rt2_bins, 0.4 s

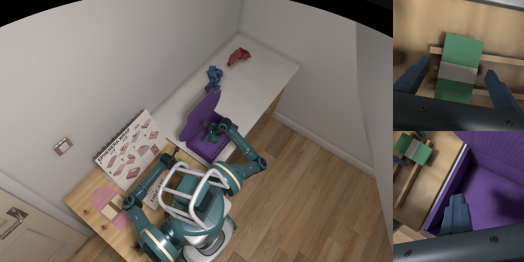R 337 -390 957, 35 35 -87, 72 -70 0, 0. L 381 -187 837, 1 -34 -94, -100 -4 0, 84. Base. Camera -175 247 2461, 34 -37 -86, -71 -70 2

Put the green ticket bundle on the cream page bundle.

0 128 128 128 128 128 128 255 128 128 128 128 128 128 140 128 128 128
